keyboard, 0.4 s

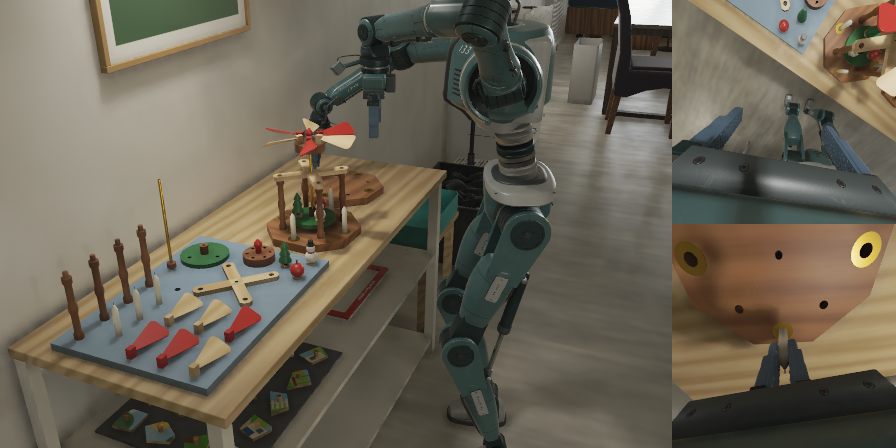R -89 776 2125, -13 99 6, -38 0 -93, 13. L 78 455 1497, 0 100 0, 11 0 99, 110. Base. Camera 1613, -1 42 91, 100 3 0

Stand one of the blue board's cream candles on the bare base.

R> f5 x12
